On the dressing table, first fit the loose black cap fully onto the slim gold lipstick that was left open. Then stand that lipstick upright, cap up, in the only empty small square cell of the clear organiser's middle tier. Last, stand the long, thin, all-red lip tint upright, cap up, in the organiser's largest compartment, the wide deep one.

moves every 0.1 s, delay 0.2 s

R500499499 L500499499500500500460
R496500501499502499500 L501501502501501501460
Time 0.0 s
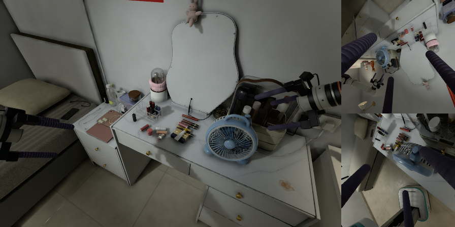C540 R583591362442567546570512571116e644606258 L414598339557568546442493581116e351554215

R490503506498505498500 L503505507501502502460
R481507514496509497500 L505511515502503504460
R472512522494515495500 L508517525504505507464
R467514524493517494500 L510520530505506509500
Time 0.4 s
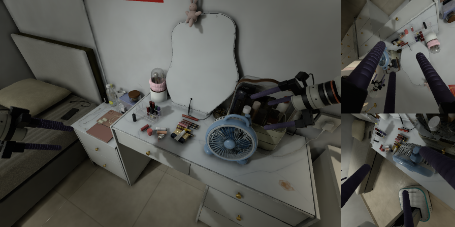C540 R579593365447571547575513565116e645603261 L415600343556569546445490583060e352551220

R468512523493516494500 L510519529505506509500
R471511521494515494500 L509517527506505508500
R472510519495515495500 L509517525505505508500
R473510517495514495500 L508516524505505507500
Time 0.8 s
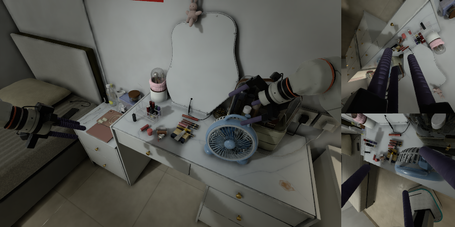C540 R566598374464579549588512545116e646591271 L419608355551573545454479586040e355546232

R475510518494514495500 L508515525505505507500
R475510518494513495500 L508516525505505508500
R475512519495513495500 L508517526505505508500
R476515519495513495500e469467541 L509517527505505508500
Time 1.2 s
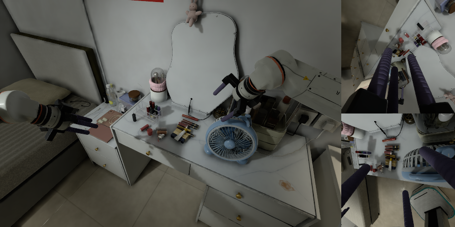C540 R555603383481586547597508524116e641571288 L423616366547576546465468588040e359545245

R476516520495513496500 L509517528505505508500
R477519522495513496500 L509518529506506508500
R477520524495513495500 L510519531506506509500e521504534
R477524525494514495500 L510521533506506510500e525505537
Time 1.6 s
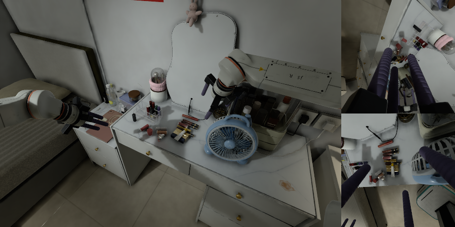C541 R544611393497591542600502503116e628555306 L428624379541578547477459588040e366545259

R479528528494514495500 L511522536506507511500e526510537
R480532530495513495500 L512524537507507511500e528515538
R481534530495513496500 L513524538507507511500e530517536
R484534529495512496500 L512522537507507511500e530520534
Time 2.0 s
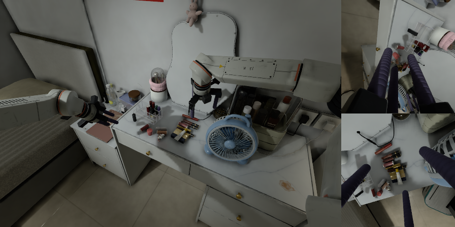C541 R533625407514594530598492479116e601549327 L434636397534580550496448585040e379549278

R486531526496510496500 L511519533506507510500e529520529
R487528523497510497500 L509518529506506509500
R489525522497509497500 L507516526506505508500
R490521519497507497500 L506512522505504507500
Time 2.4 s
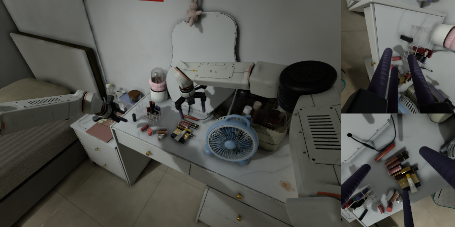C541 R526640419525595519592484463116e578555338 L439646412528580553514442580040e392557291

R492518516498506497500 L505510519504503506500
R493516515499506498500 L505509517503503505500
R493515514499506498500 L505509515503503504500
R494513511498505498500 L504507513503502504500
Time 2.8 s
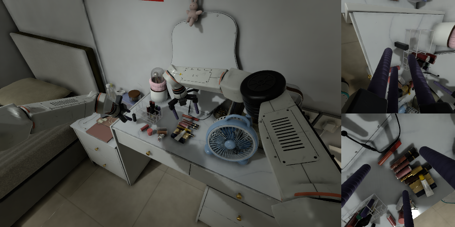C541 R523648426530595512587478456116e564562341 L442652420524580556523440576040e398563296

R495509507 L502505508502501503500
hold
R501498499501500500500
L500497498
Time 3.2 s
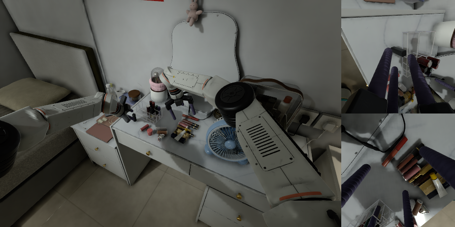C541 R520654431532594507584475451116e549572342 L443655425522579557528439574040e404568299

hold
hold
R500499498
R500498496 L500498497
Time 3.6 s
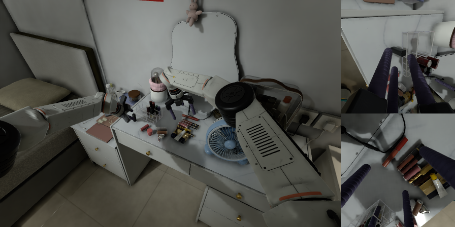C541 R520654431532594508584475451116e549572343 L443655426522579557528439574040e404569300

hold
hold
hold
hold
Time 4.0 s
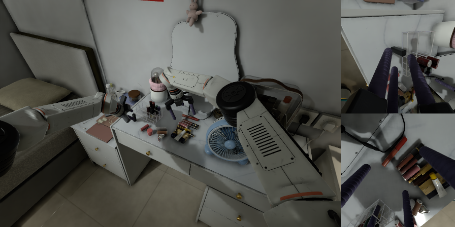C541 R520654430532594508584475451116e550571343 L443655425522579557528439574040e404568300

R501503497 L501501500
R502507496 L503504502501501500500
R504514496 L504509504
R504518495 L505512506
R504518495 L504511507
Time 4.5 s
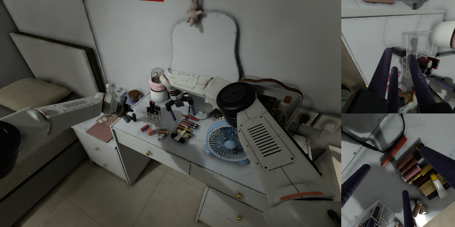C541 R521656430532594508584476451116e551573343 L444656426523579558529438573040e406571301

R505513495500500499500 L504509505
R511505491499501498500 L502506504
R516500486498501497500 L502505503
R519497484498501496500 L501503501
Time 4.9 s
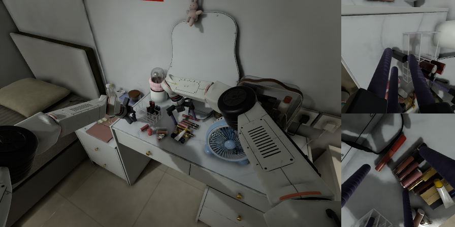C541 R523664428533594507583474451116e553575343 L446662430523579557529438573040e410578302

R519497484498501495500 L501501500
R519497485498501495500 L500499500
R517497486498501496500
R511496490498501498500
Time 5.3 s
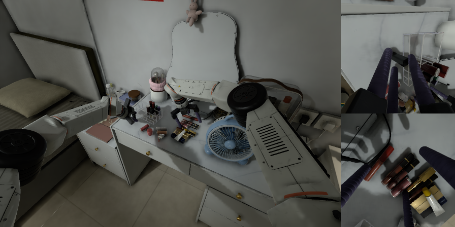C541 R530664423539592505581469450116e559572343 L446663431523579557529438573040e412580303

R504494495
R498483500
R495474502
R495476501501500501500
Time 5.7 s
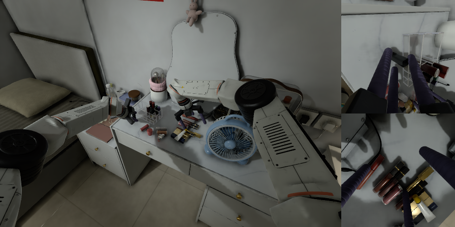C541 R535662419542591502579465450116e563569342 L446663431523579558529438573040e412580303

R497484500
R499492499
R499497499
hold
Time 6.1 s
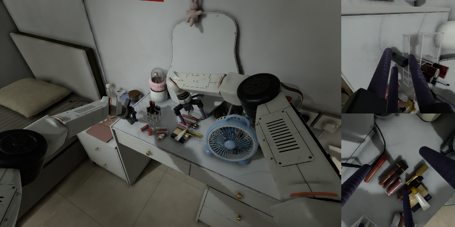C541 R534653420541591503580466450116e563564342 L446663431522579558529438573040e412580303

hold
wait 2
L500498497
L500497497
hold
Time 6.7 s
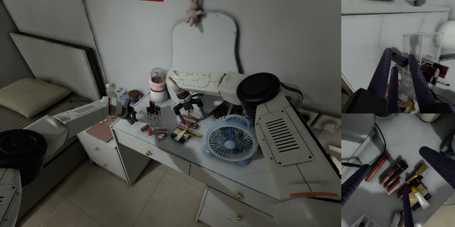C541 R533653420541591503580466450116e563564342 L446663431522579558529438573040e412580303

hold
hold
R501500494498500500460
R503501487496500501460
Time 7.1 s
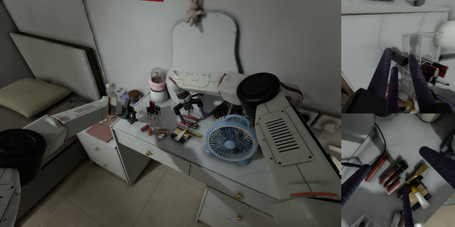C541 R533653420541591503580466450116e563564342 L446663431522579558529438573040e412579303

R505504477494499502460
R507506468492499503460
R509507463490500504460
R509509463489500504500
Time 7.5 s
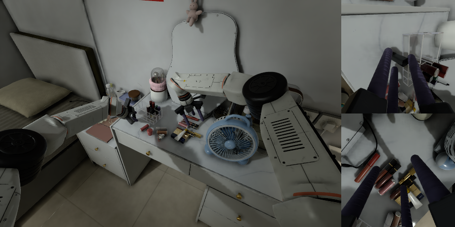C541 R535655413539592497581464454076e567563341 L446663431523579558529438573040e412579303

R506513472492500503500
R504517482495500502500
R503518490497500501500
R503517495
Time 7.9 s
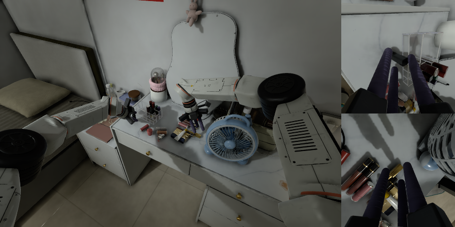C541 R538660400534593485583463458036e576564340 L446663431522579558529438573040e412579303

R502512498
R502508497
R502504498 L499498497
R501502498
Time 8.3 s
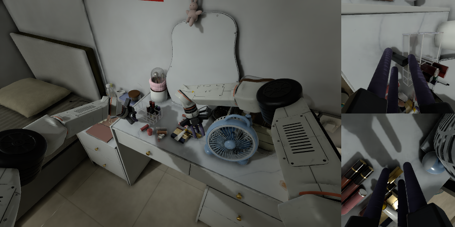C541 R540667398533593483583463459036e577568340 L446663431522579558529438573040e412579303

hold
L500499498
R500499499
hold
R500499499500500500464 L500498498500501501460
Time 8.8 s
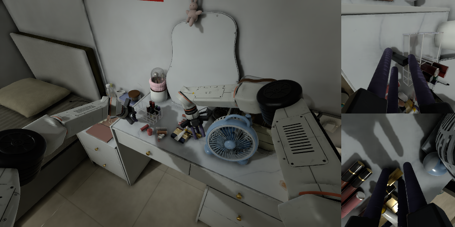C541 R540669398533593483583463459036e578569340 L446663431522579558529438573040e412579303

hold
hold
hold
hold
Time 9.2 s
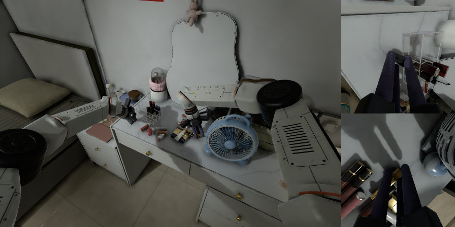C541 R540669398533593483583463459019e578569340 L446663431522579557530439573020e412579303

hold
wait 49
R498492499 L499491498
R497485500 L500481498
R493475502501500500500 L502467495500500499500
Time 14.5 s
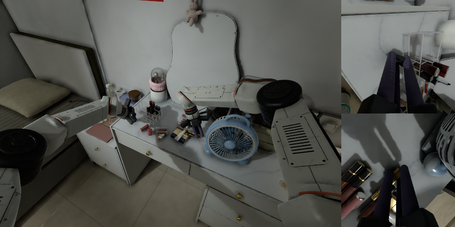C541 R540668398533593483583463459019e578568340 L446662431522579557530438573019e411578303

R488468503502500502500 L504456492500502498500e492475496
R477467503505500507500 L509447486499505498500
R467471504509501513500 L515443480497507497500
R458475506512502517500 L518441478497508496500
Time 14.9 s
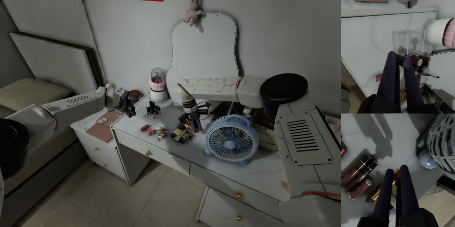C541 R536657400531594486584466458019e578563339 L447647429525578557530438572019e408570301

R452478506514502520500 L519441477497509495500
R450480506515501522500 L519441477497509495500
R452482506515501522500 L519441477497509496500e498478492
R455485506515502522500 L518444478497509496500e502479494
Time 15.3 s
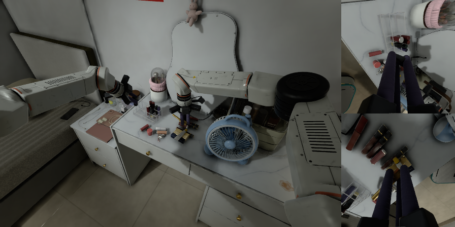C541 R517647403505600504588497453019e585561337 L455622420535579551535439571019e401556296

R457488506516502523500 L518451480497508496500
R460491506516501523500 L516467485497506497500
R463493505516501523500 L514484491498504497500
R464494505516501523500 L511502498
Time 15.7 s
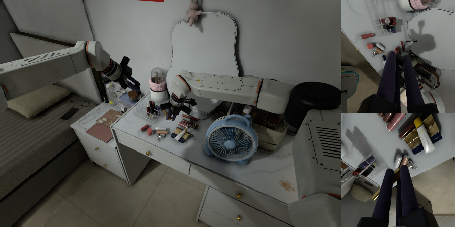C541 R495640407470591529580541456019e596569334 L464598411546578542541440569019e400544292

R465494505516502522500 L509515502500501499500
R466494504515502521500 L507519502
R470494503514501519500 L505517500
R478495501510500514500 L503511498
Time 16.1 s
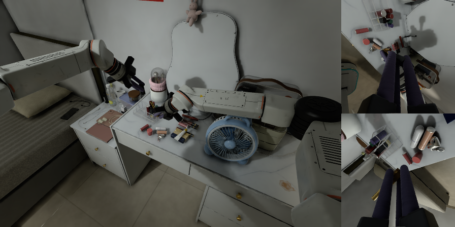C541 R479638409445568549561573467019e600579332 L468603412548578540541440568019e402547294

R486497499507500510500 L501507498
R493498499
R498499499
hold
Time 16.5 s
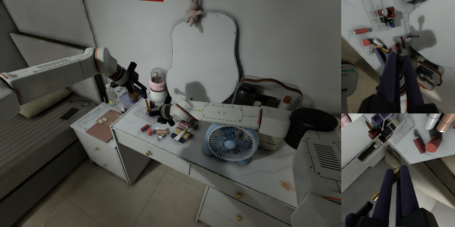C541 R473637410436553555549584475019e601586331 L469607412548578540541439568019e402549294

hold
hold
hold
hold
L499499499
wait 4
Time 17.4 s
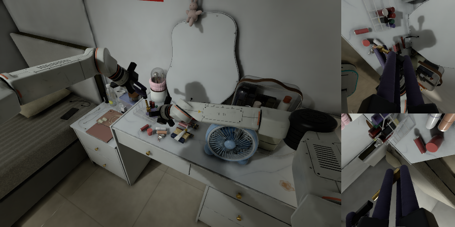C541 R473637410436553556548584476019e601587331 L469607412548578540541439568019e402549294

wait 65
L499501499502500499500
L498503500504499498500
L498503499
L500503498502500499500
hold
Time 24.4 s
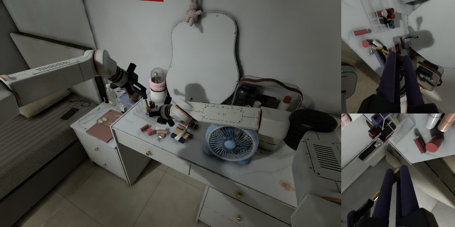C541 R473637410436553556548584476019e601587331 L469608412549576543539437567019e399550294

L500501498
hold
hold
hold
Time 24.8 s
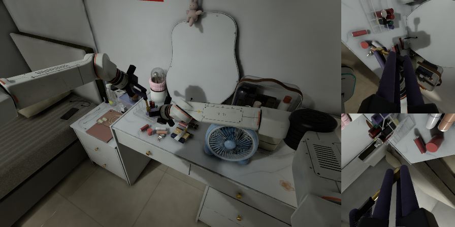C541 R473637410436553556548584476019e601587331 L469609412549575544539436566019e399551293

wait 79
L500502498
L500504498
L500504498
hold
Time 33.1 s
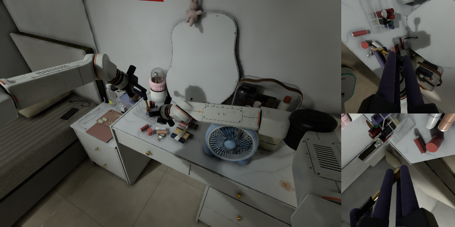C541 R473637410436553556548584476019e601587331 L469609412549575544539436566019e399551294

L500500499
hold
hold
hold
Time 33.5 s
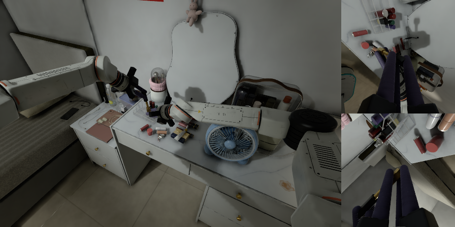C541 R473637410436553556548584476019e601587331 L469611412549575544539436566019e399552294

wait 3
L499501498
L500504498
L501509497
L502513497
L502515497501499501500
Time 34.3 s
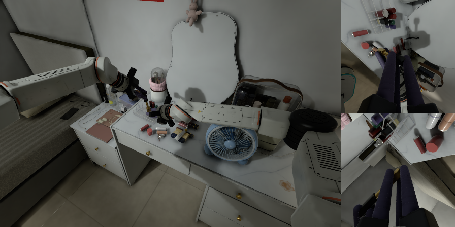C541 R473637410436553556548584476019e601587331 L470612412549575544539436566019e398553294

L502516497
L502514497e503507504
L501511497e504506505
L501509498e503506503
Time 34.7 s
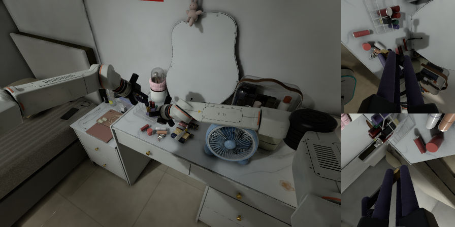C541 R473637410436553556548584476019e601587331 L471619411548575545539436566019e398555294

L501508498
L501507497
L501506497
hold
